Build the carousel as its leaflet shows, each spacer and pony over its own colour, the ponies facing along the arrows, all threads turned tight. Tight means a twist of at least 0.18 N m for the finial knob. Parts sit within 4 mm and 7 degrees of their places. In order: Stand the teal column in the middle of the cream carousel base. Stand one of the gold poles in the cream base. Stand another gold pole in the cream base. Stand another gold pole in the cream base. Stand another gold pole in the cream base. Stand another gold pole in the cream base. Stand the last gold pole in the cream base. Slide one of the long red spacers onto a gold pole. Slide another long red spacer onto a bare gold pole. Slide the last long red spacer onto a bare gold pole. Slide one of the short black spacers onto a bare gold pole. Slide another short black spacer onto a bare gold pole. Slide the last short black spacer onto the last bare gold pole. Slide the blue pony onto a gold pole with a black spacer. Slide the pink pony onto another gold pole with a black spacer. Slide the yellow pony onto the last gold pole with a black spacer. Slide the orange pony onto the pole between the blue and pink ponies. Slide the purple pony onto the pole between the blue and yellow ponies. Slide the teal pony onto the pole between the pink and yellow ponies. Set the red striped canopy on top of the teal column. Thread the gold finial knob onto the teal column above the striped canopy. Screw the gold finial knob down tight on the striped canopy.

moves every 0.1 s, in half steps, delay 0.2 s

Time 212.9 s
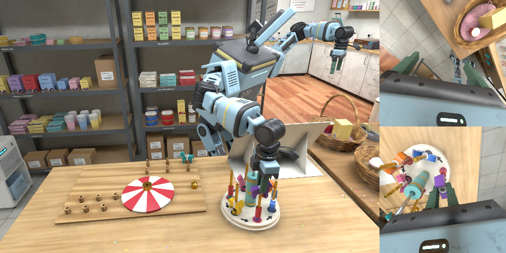C526 R559641411500600500510500400018e513578472 L714593613499600500432499427110e678540681

R500542500e509504496
R500546500e509508496
R500548500e512506496
R497550500e516502495
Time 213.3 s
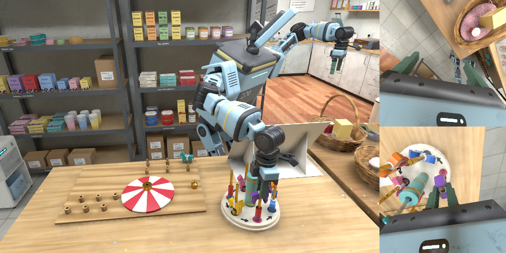C526 R559650410500600500510500400018e515579472 L714593613499600500432499427110e678541681

R500538500
R500526500500500500515
R500512500
R500504500
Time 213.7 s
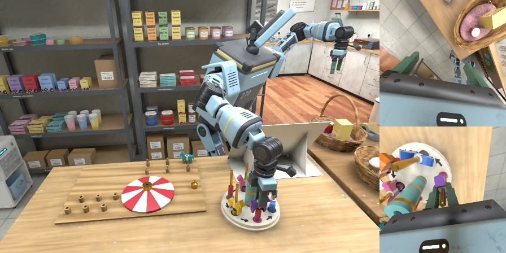C526 R559658410500600500510500400020e518580471 L714593613499600500432499427110e678541681

hold
hold
hold
R500476500
R500450500
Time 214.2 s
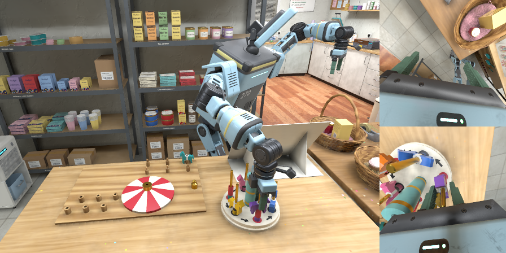C526 R559659410500600500510500400033e518581471 L714593613499600500432499427110e678541681

R500426500
R497416502
R484430509
R464454519500500500504
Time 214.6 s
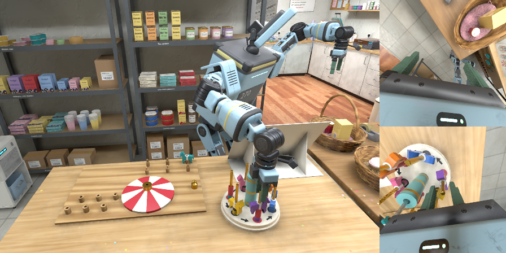C526 R559644410500600500510500400033e515574472 L714593613499600500432499427110e678541681

R437474537
R418486551
R413498560
R415504566
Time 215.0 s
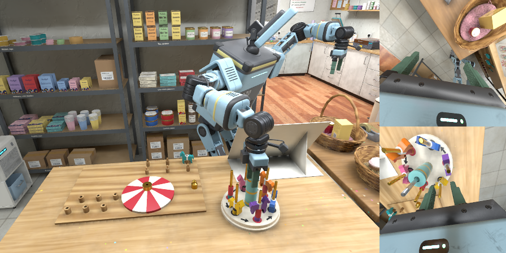C526 R546637418500600499510499400037e498574478 L714593613499600500432499427110e678541681

R418508571
R422510573
R425512576e432586566
R427514579
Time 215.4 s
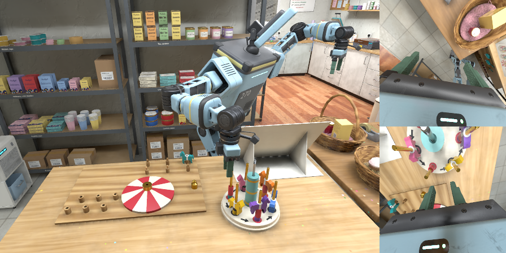C526 R528638433501600499510499400037e477591491 L714593613499600500432499427110e678541681

R429516583
R434516586e449552585
R438518591e448518588
R442520593e448496594
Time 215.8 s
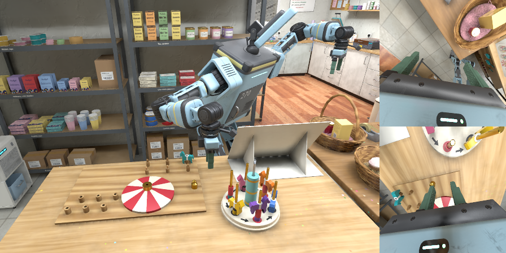C526 R513642451501600499510499400037e464607508 L714593613499600500432499427110e678541681

R448522594503498500500e451486599
R453522595e460498604
R460524597e473512608
R464526599e480516614
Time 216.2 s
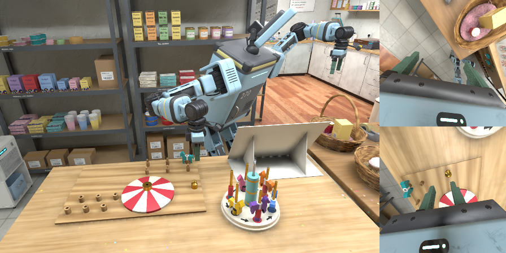C526 R502646472500600500511500401037e454607531 L714593613499600500432499427110e678541681

R467528599
R472532600
R478536598
R481542589
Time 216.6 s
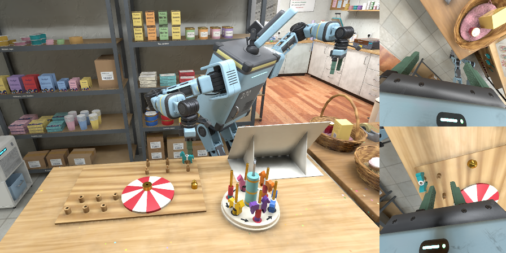C526 R495653494500600500511500401037e452610557 L713593613499600500432499427110e678541681

R488546561
R495544534e521526549
R500538513
R501532504
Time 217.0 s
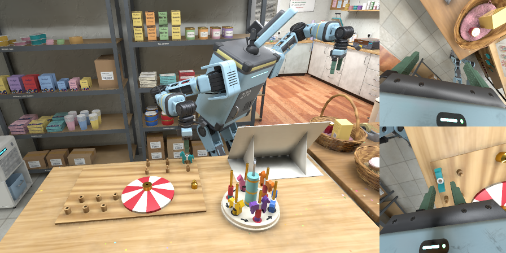C526 R492662508500600500511500401037e456613576 L714593613499600500432499427110e678541681

R501530502
R500528500
R500524500
R500518500
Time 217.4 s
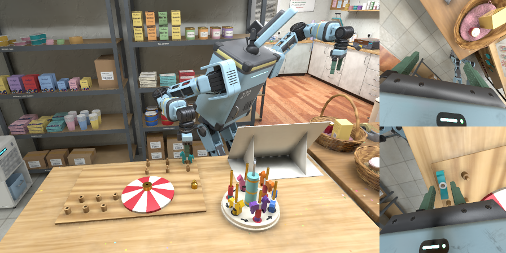C526 R492669508500600500511500401037e457616577 L714593613499600500432499427110e678541681

R500510500
hold
hold
R500502500500500500492
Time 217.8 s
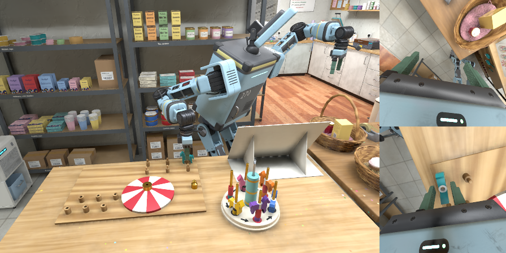C526 R492672508500600500511500401037e457616577 L714593613499600500432499427110e678541681

R500502500500500500463
hold
hold
hold
R500498500
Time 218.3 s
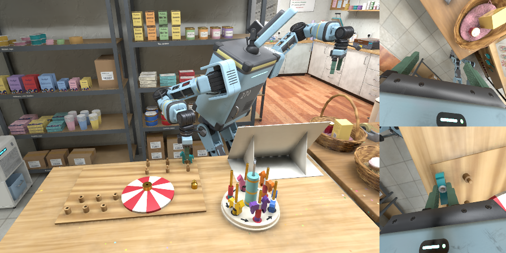C526 R492672508500600500511500401018e457616577 L714593613499600500432499427110e678541681

R500486500
R500472500
R500464500
R500460497
R501458484
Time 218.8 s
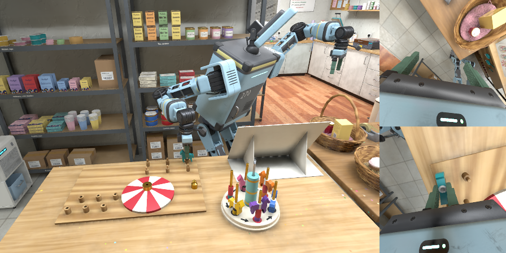C526 R492668508500600500511500401018e457615577 L714593613499600500432499427110e678541681

R504458472500498500500
R517462460500490500500
R530464450500482500500
R542462439500474500500
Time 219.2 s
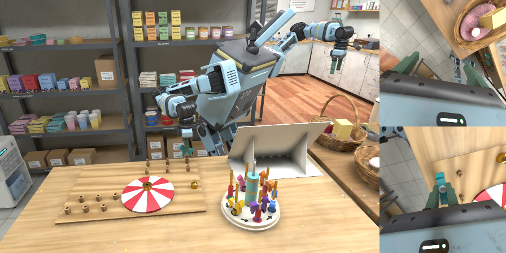C526 R493659504500600500512500401018e454612568 L714593613499600500432499427110e678541681

R549460429500468500500
R551460425500466500500
R554460425499466498500
R554462425499466498500
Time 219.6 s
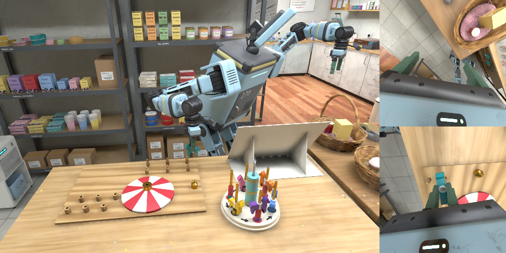C526 R502650490500600500533500406018e452609543 L713593613499600500432499427110e678541681

R552464426500466500500
R552464426500466500500
R553464423500466500500
R551466425500466500500
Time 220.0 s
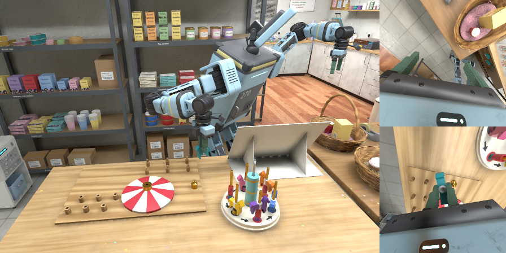C526 R514642474500600500556500417018e457603519 L713593613499600500432499427110e678541681

R552468426499466498500
R554470425499466498500
R554472425498466501500
R551478427498466501500
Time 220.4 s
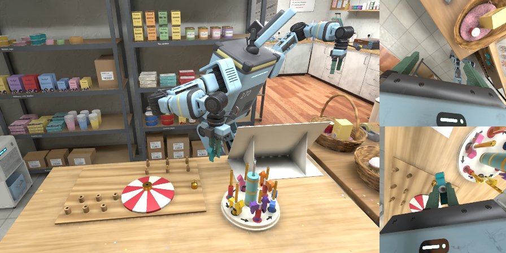C526 R526634457500600501576500435018e467595501 L714593613499600500432499427110e678541681

R545488434500470500500
R533506451499478498500
R520524470499486498500
R509532488
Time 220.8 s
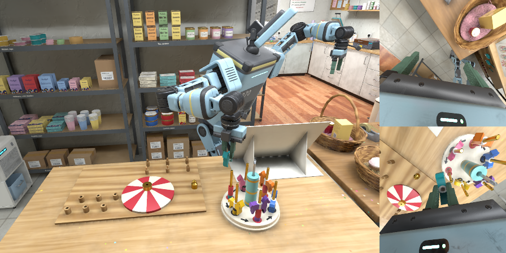C526 R537630442500600501589500455018e478587489 L714593613499600500432499427110e678541681

R502532499
R500520500
hold
hold
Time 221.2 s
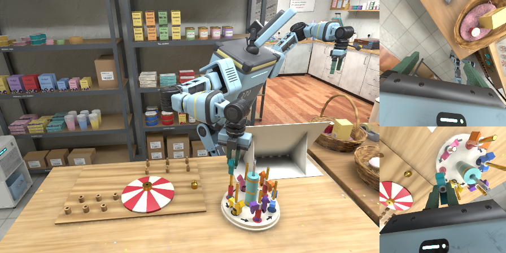C526 R538637439500600500591500458018e479587489 L713593613499600500432499427110e678541681

hold
R498502501
R497506500
R497510500
R499512498
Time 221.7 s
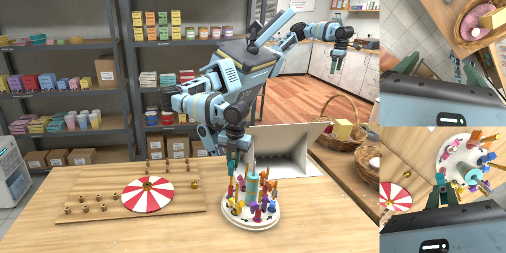C526 R538638439500600500591500458018e479587489 L714593613499600500432499427110e678541681

R500512500
R500510500
R500510500
R500508500
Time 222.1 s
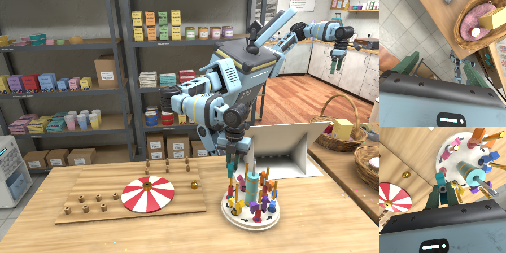C526 R538640439500600500591500458018e479587489 L714593613499600500432499427110e678541681

R500504500
hold
hold
R500514500
R500528500
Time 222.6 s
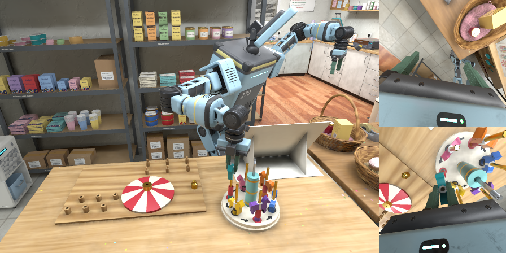C526 R538641439500600500591500458018e479587489 L714593613499600500432499427110e678541681

R500540500
R500548500
R500550500498500501500
R500548500
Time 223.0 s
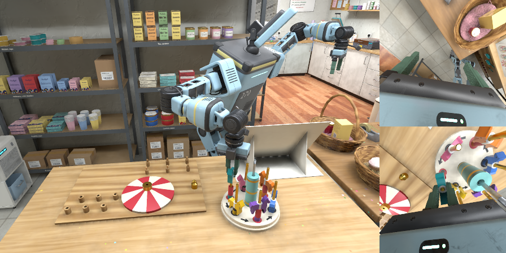C526 R538648439500600500591500458018e479588488 L714593613499600500432499427110e678541681

R500538500
R500526500500500500515
hold
R500504500
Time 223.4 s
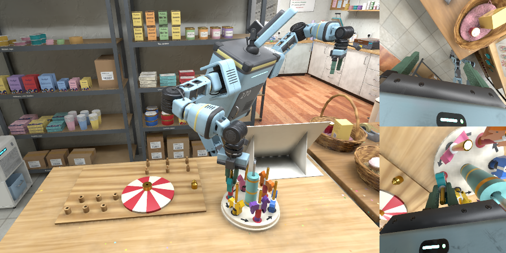C526 R538658439500600500591500458021e480588488 L714593613499600500432499427110e678541681

hold
hold
hold
R500476500
R500450500
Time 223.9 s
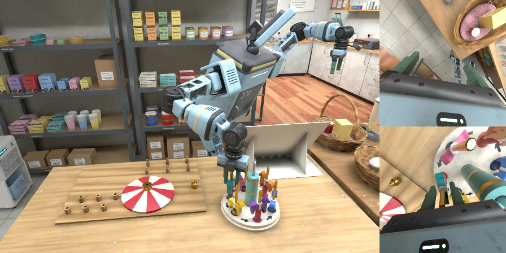C526 R538659439499600500591500458033e480588487 L714593613499600500432499427110e678541681

R500426500
R498418501
R488432501
R470458503500500500525
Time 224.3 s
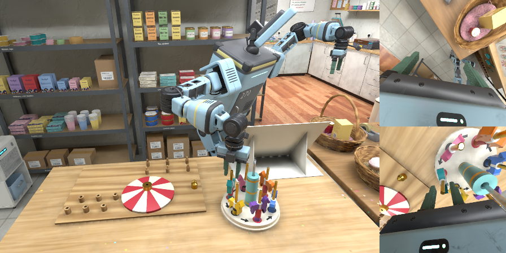C526 R538644439500600499591500458033e479588489 L714593613499600500432499427110e678541681

R439484508
R414504512
R400518512e450538557
R398524514503500500500e454534559
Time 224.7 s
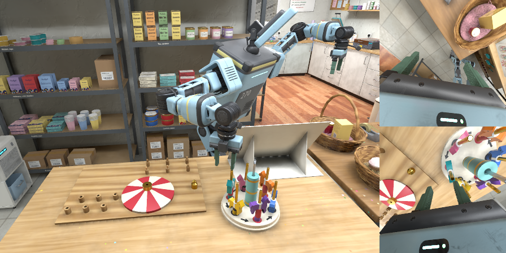C526 R525639441500600499591500458058e472593496 L714593613499600500432499427110e678541681

R398528514e460530557
R400530512e465526556
R400530512
R400530512
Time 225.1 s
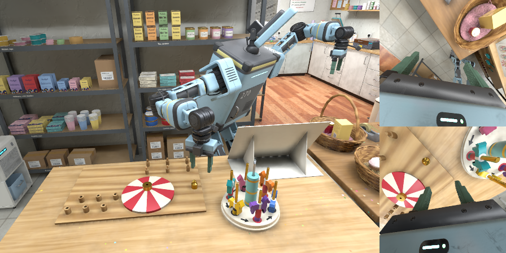C526 R503645444500600500591500458058e462600508 L714593613499600500432499427110e678541681

R398532514
R401534514
R402536513500502500500
R402536513
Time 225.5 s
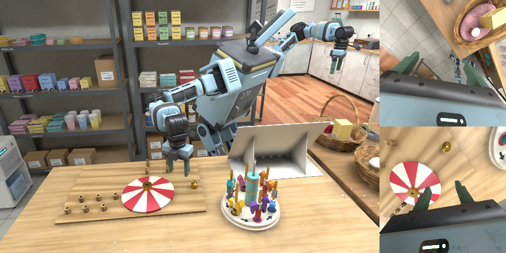C526 R480652447500600500591500458058e457604520 L714593613499600500432499427110e678541681

R401536511
R404538512
R421536511
R442528509
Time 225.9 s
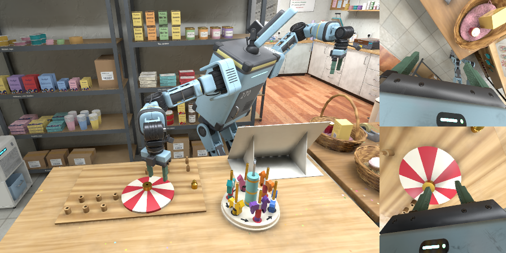C526 R459661449500600500590500457058e455606526 L714593613499600500432499427110e678541681

R468516504
hold
hold
hold
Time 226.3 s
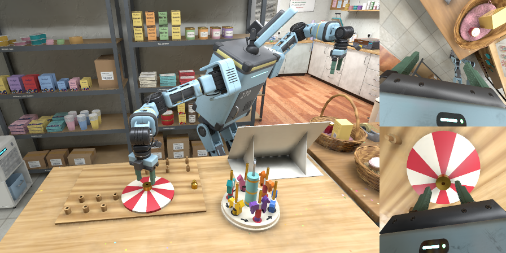C526 R451665450500600500590500457058e455607527 L713593613499600500432499427110e678541681

R503516500
R504532499
R502534499
R500526500
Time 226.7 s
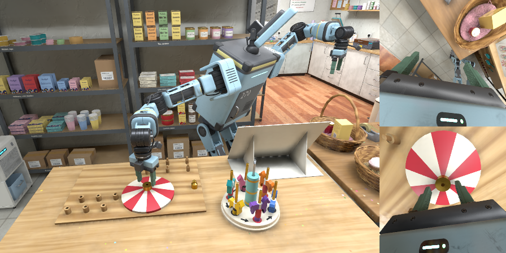C526 R451668450500600500590500457058e455608527 L714593613499600500432499427110e678541681

R500516500
hold
hold
hold
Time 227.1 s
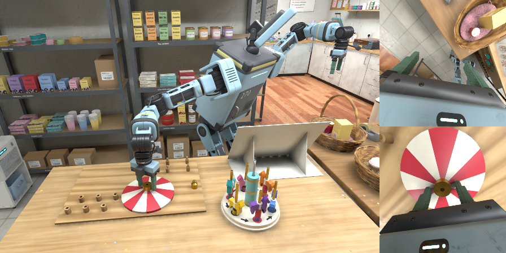C526 R451672450500600500590500457058e456609527 L714593613499600500432499427110e678541681

R500500500500500500460
R500500500500500500460
R500500500500500500460
R500500500500500500490
R500486500500500500490
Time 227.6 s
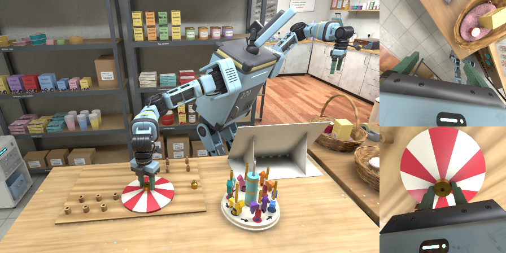C526 R451672450500600500590500457040e456609527 L714593613499600500432499427110e678541681

R500464500500500500490
R509442498
R524424495
R544416492
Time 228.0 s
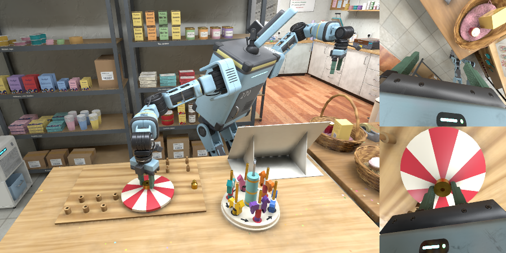C526 R451667450500600500590500457039e455607527 L713593613499600500432499427110e678541681

R563420488
R575426484
R582432483
R585436484
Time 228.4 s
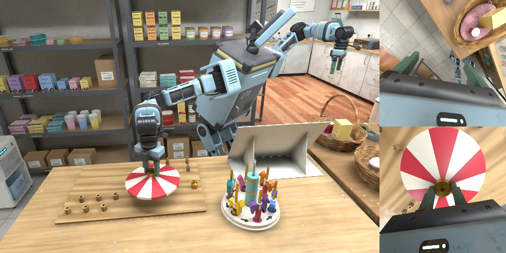C526 R462649448500600500590500457039e455602524 L713593613499600500432499427110e678541681

R585438484500502500500
R588440484
R590442483
R591444482
